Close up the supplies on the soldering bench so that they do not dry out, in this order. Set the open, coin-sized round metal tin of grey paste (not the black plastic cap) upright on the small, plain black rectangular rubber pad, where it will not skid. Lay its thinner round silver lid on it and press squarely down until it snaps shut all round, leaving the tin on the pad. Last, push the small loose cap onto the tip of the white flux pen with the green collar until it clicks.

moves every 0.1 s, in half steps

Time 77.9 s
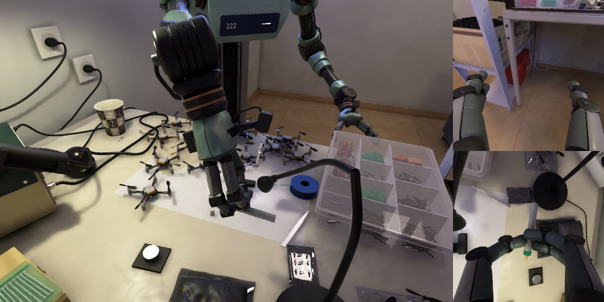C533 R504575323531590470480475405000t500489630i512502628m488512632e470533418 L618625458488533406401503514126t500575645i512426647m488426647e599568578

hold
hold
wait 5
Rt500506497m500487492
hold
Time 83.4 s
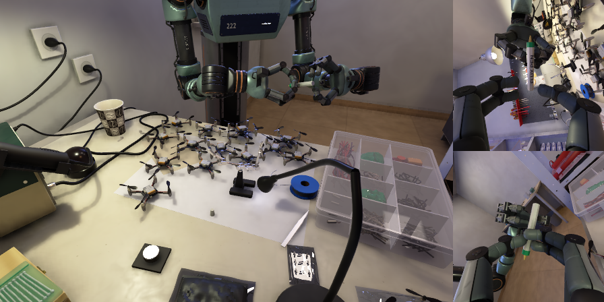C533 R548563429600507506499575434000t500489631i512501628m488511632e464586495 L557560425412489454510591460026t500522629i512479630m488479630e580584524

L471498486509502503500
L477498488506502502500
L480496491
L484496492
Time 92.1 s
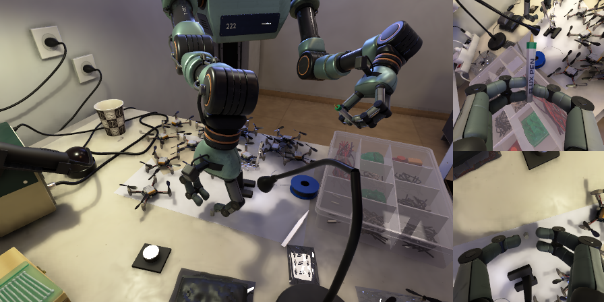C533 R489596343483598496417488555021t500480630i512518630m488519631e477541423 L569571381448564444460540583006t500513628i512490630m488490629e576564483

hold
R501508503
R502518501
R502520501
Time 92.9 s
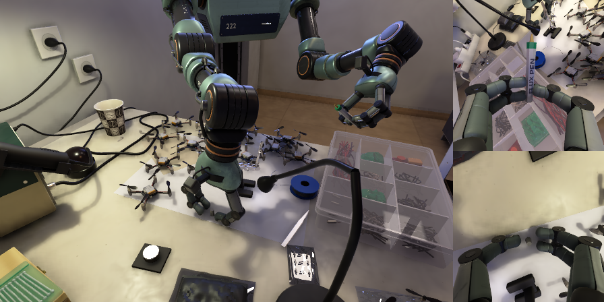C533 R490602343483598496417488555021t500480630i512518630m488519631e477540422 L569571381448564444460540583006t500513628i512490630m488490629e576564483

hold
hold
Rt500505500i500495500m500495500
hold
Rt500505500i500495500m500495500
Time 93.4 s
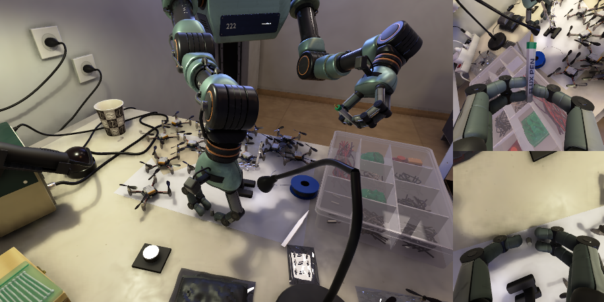C533 R490602343483598496417488555015t500483630i512516631m488516631e478540422 L569571381448564444460540583006t500513628i512490630m488490629e576564483

Rt500504500i500495500m500495500
Ri500495500m500495500
Rt500503500i500495500m500495500
Rt500504500i500495500m500495500
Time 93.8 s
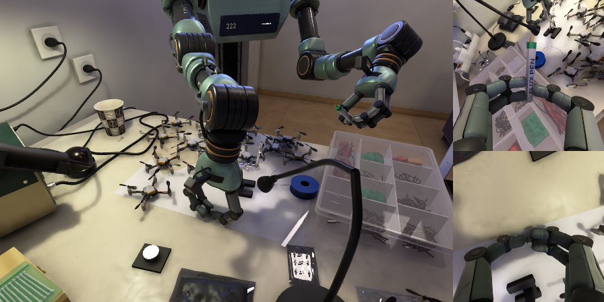C533 R490602343483598496417488555006t500487630i512510631m488511631e478540422 L569571381448564444460540583006t500513628i512490630m488490629e576564483

Rt500504500i500495500m500495500
Rt500504500i500495500m500495500
Rt500501498i500500499m500498498
Ri500501499m500497497
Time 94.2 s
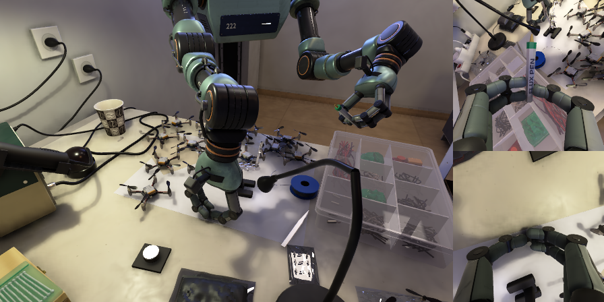C533 R490601343483598496417488555001t500489631i512505630m488509632e478540422 L569571381448564444460540583006t500513628i512490630m488490629e576564483

hold
Rm500498498
hold
hold
R499482504
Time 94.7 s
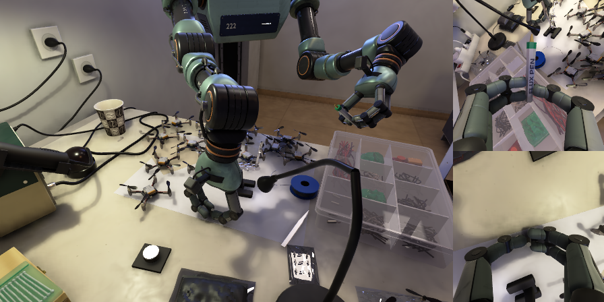C533 R490602343483598496417488555002t500488629i512507630m488509631e478540422 L569571381448564444460540583006t500513628i512490630m488490629e576564483

R499468504
R501462503
R502462501499498497500
R504464495495494490500
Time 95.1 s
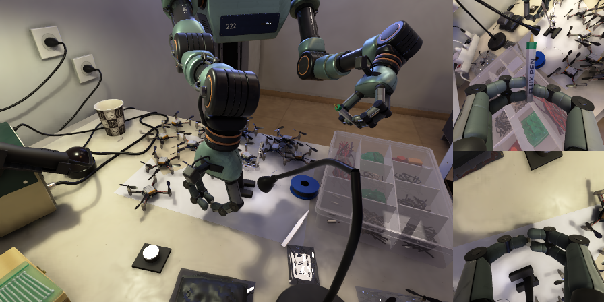C533 R490595343484599495417489554002t500488629i512507630m488509631e477540422 L569571381448564444460540583006t500513628i512490630m488490629e576564483

R506468489492490485500
R510468484490486480500
R515468482487482475500
R520464486486480472500
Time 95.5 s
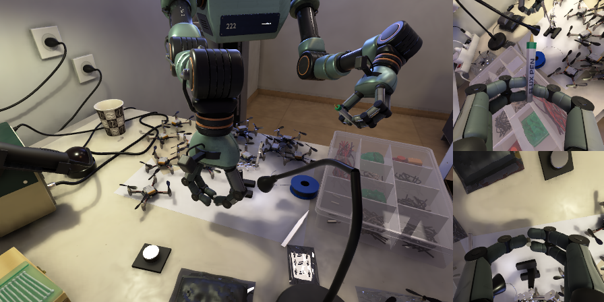C533 R493589339499599487411505546002t500488629i512507630m488509631e473543423 L569571381448564444460540583006t500513628i512490630m488490629e576564483

R527458490486478472500
R532452498487476475500
R538448506489474477500
R543446517489472477500
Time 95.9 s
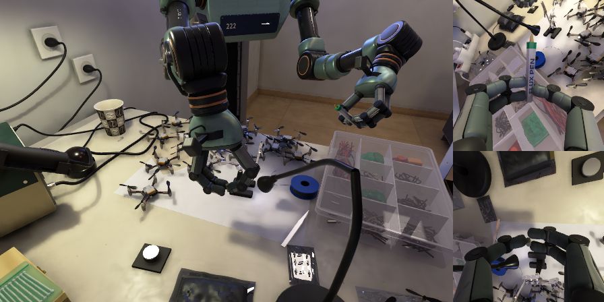C533 R500579337520596480408525528002t500488629i512507630m488509631e469545424 L569571381448564444460540583006t500513628i512490630m488490629e576564483

R548444527489470477500
R552444534490470480500
R554446541491470482500
R557446551493468483500
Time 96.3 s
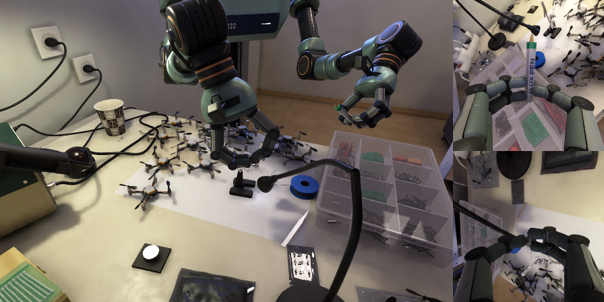C533 R511568344539590479409540505002t500488629i512507630m488509631e468549426 L569571381448564444460540583006t500513628i512490630m488490629e576564483

R559448556492466485500
R559454562492466487500
R559460568492466487500
R562464574490466486500
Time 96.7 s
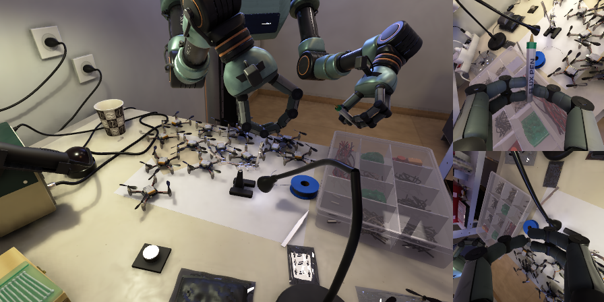C533 R524558357552584485415549480002t500488629i512507630m488509631e471552429 L569571381448564444460540583006t500513628i512490630m488490629e576564483

R565468577491468484500
R569476578489472484500
R571484579487474481500
R571492570486480478500
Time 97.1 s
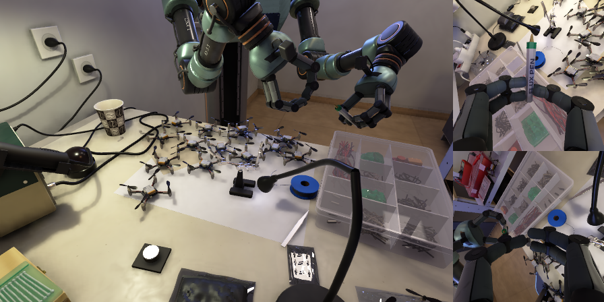C533 R539553373565576490428556458002t500488629i512507630m488509631e478559436 L569571381448564444460540583006t500513628i512490630m488490629e576564483

R568500556486488478500
R557512538492494487500
R542518520496498492500
R521514507
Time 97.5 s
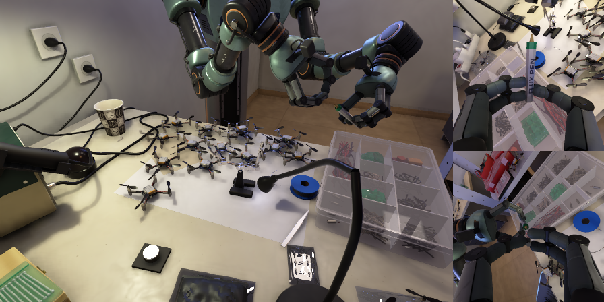C533 R551554382573568489437560450002t500488629i512507630m488509631e486565445 L569571381448564444460540583006t500513628i512490630m488490629e576564483

R506504502
Rt500502500i500499500m500497499
hold
R501498503500498500500
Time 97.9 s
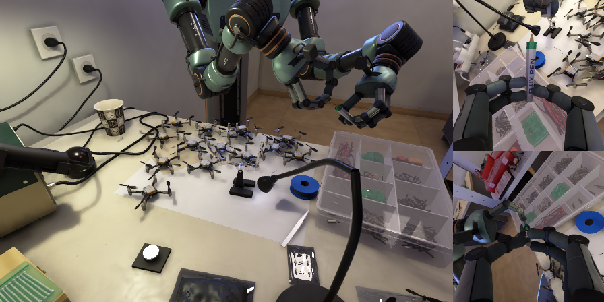C533 R552555382573567489437560451002t500489630i512506630m488509631e486565446 L569571381448564444460540583006t500513628i512490630m488490629e576564483

R508502496504496495500
R513504487505494491500
R513506485506494489500 Li500510495
R512504489505496491500
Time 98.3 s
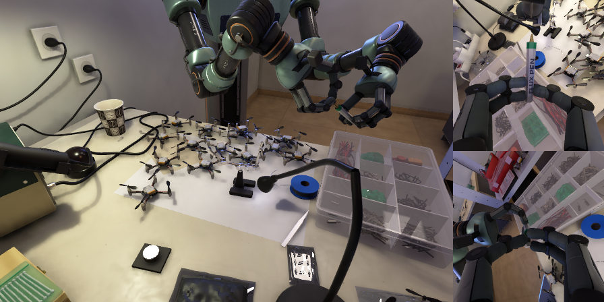C533 R554556380577564494442565450002t500489630i512506630m488509631e485564444 L569571381448564444460540583006t500513628i512490630m488490629e576564483

R509504497502498494500
R510504501
R511506504
R509506503
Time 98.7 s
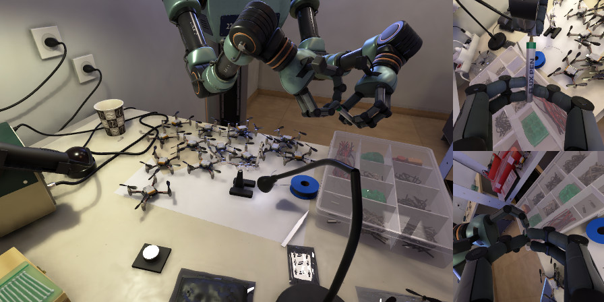C533 R557558379578562495444567450002t500489630i512506630m488509631e485564444 L569571381448564444460540583006t500513628i512490631m488490629e576564483

R505504504
R501500503
Rm500496498
hold
hold
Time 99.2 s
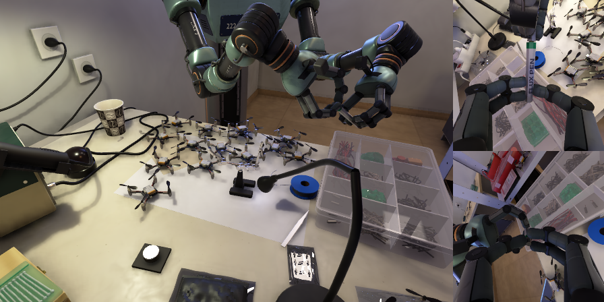C533 R558558379578562495444567450002t500489630i512506630m488509631e486564444 L569571381447564444460540583006t500513628i512490631m488490629e576564483

hold
hold
R499500502
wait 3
Rt500501499m500498499
Rt500500499m500499500
Rt500498500i500502500m500502500
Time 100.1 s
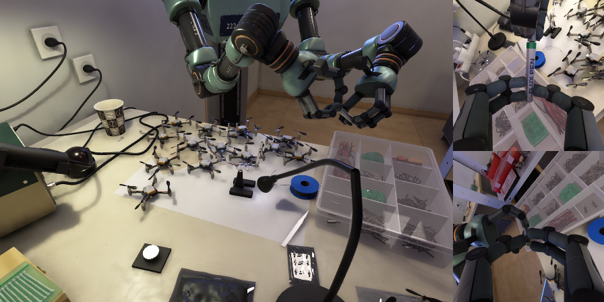C533 R557559379578562495444567450002t500488630i512506630m488509631e486564444 L569571381447564444460540583006t500513628i512490631m488490629e576564483

Rt500497500i500503500m500503500
Rt500495500i500505500m500505500
Rt500494500i500509500m500507500
Ri500508501
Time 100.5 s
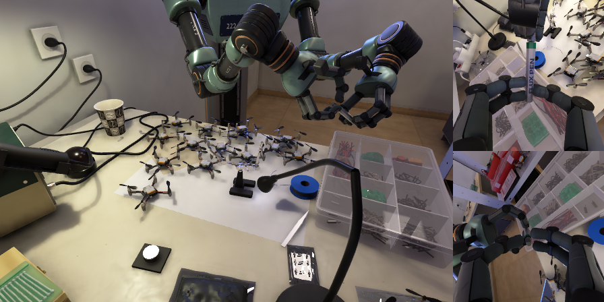C533 R558559379578562495444567450013t500483630i512512630m488515631e486564445 L569571381448564444460540583006t500513628i512490631m488490629e576564483

Rt500498500
hold
hold
Ri500501500
Rm500500499
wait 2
R485488499
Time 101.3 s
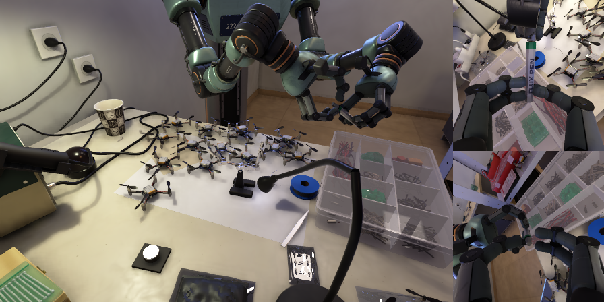C533 R557559379578562496444567450018t500482630i512517630m488517630e486564445 L569571381448564444460540583006t500513628i512490631m488490629e576564483

R472482497502498501500
R468494494
R477512492503496499500
R495516496
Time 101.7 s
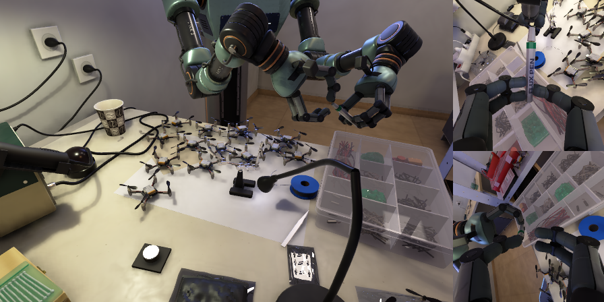C533 R552559377579562498446568450018t500482630i512517630m488517630e481564442 L569571381448564444460540583006t500513628i512490631m488490629e576564483

R508512503
R513508506
R513506504
R513508504 L497496501500500500500
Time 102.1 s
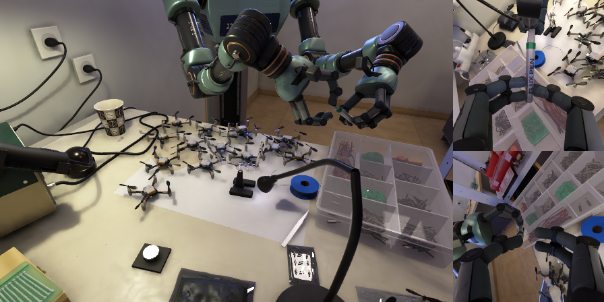C533 R554560378579562498446568450016t500483628i512517630m488517630e482564443 L570571381448564444460539583006t500513628i512490631m488491629e576564483

R515508505
Rt500497502
R507504504
Rt500495504
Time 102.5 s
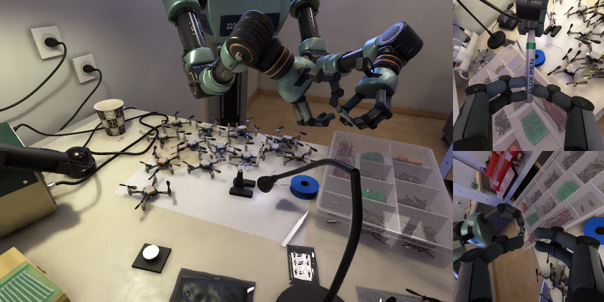C533 R555561378579562498446568450015t500485626i512517630m488517630e483564443 L570571381448565444460539583006t500513628i512490631m488490629e576564483

Rt500495505
R504504508t500490505i500504500m500504500 L493490502
R492500523504504499500t500489506 L488490511493508502500
R481494544509508497500t500488506 L482488521487516502500
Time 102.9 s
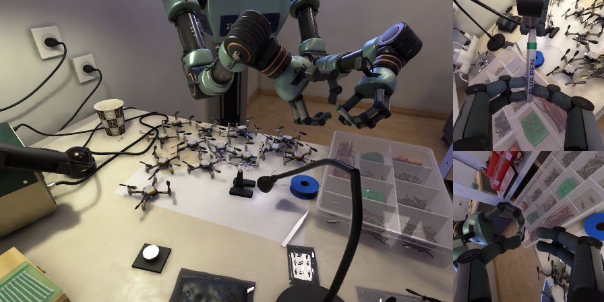C533 R554561381579561498446569453023t500479628i512520631m488520630e482565444 L569571382445563445463541583006t500513628i512490630m488490629e576565484

R480498573513512492500t500490505 L476488534480524502500
R480504599520514486500t500492504 L473488542477528501500
R478508611523514480500 L471490549474528502500t500486493m500514490
R471510611523512476500t500497503 L468490551472528501500
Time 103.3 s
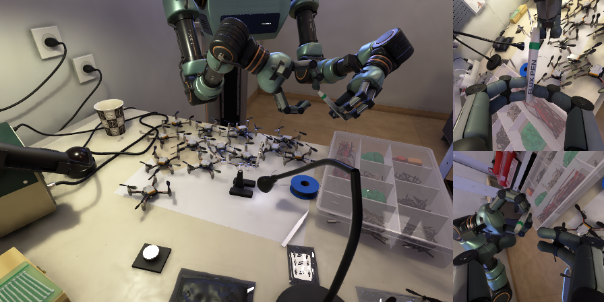C533 R549561400586552498450581468032t500472632i512521631m488521630e477576459 L564569391434552446478555580005t500512628i512490631m488490630e576570490

R466514607524506472500t500500501 L470496553472528501500
R464516602525500470500t500505498 L470500557472526501500
R461520603527498471500t500506497 L471502562470526501500
R461520603527496475500 L469502566470528502500t500487493i500511494
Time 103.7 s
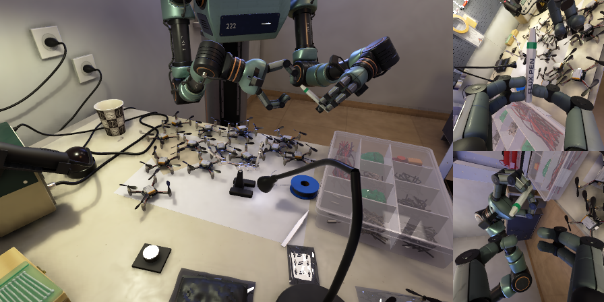C533 R541565422594533504468594485028t500476631i512521631m488521630e461585480 L557569403424541450493572569005t500512628i512490631m488490630e574576499

R464518602526496479500 L469504572470528502500
R469512593522496484500 L471504573472526503500
R476506576518496489500 L470508576472528503500
R483502556513496492500 L469508580473528504500
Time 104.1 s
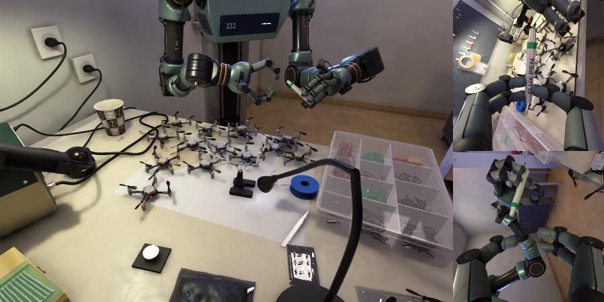C533 R535567440597522510478597499026t500477630i512521631m488521630e446585498 L550571419414530459504585553005t500512628i512490631m488490630e572581510

R490500528508498496500 L472508577475528504500
L475508574478526503500
L480508561482522502500
L485504544487516502500
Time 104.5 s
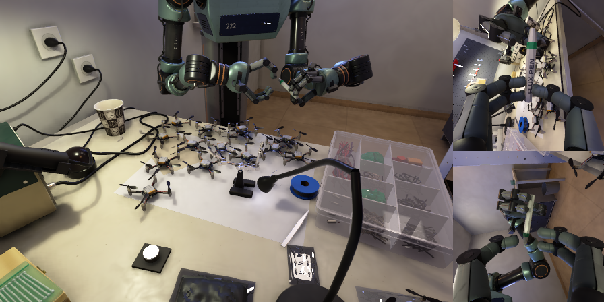C533 R534567442597521511479598501026t500477630i512521631m488521630e444584501 L545572434407522470510592538005t500512628i512490631m488490630e570584520

L492500523493508502500
hold
hold
Li500512493
R503500503
